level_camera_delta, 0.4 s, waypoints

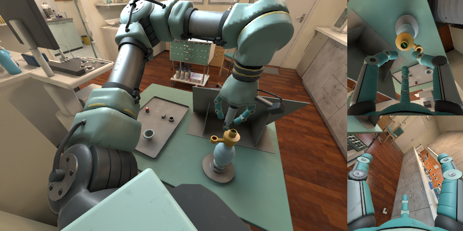R 528 313 -291, 41 7 91, 86 -37 -36, 142, tips 0 -82 147, 71 41 147, -71 41 147. L 167 284 290, 3 100 4, -47 5 -88, 37, tips 0 26 147, 23 -13 147, -24 -14 146. Base. Head 50 42. Camera 547, 0 67 74, 100 0 0

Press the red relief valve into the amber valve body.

R499499501500500500500 L421483588510410477483t500491496i489507495m510506496 B500500500 E500500
